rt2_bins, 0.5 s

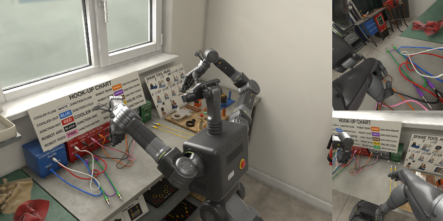R 396 -282 331, -27 55 -79, 94 -3 -34, 96, tips 15 -12 123, 21 106 124, 4 106 125, -13 107 122, -28 104 102. L 558 169 115, 11 23 -97, 90 -43 0, 8, tips 17 -30 106, 18 -64 108, 7 -43 75, -10 -40 66, -21 -39 60. Base. Camera -432 937 974, 56 -68 -47, -77 -64 2

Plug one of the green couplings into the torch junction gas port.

0 128 128 128 128 128 128 0 128 128 128 128 128 128 128 128 128 128 128 128 128 128 128 86 163 128 125 128 235 233 128 128 128 128 128 128 128 128 128 128 128 128 128 128 128 128 128 128
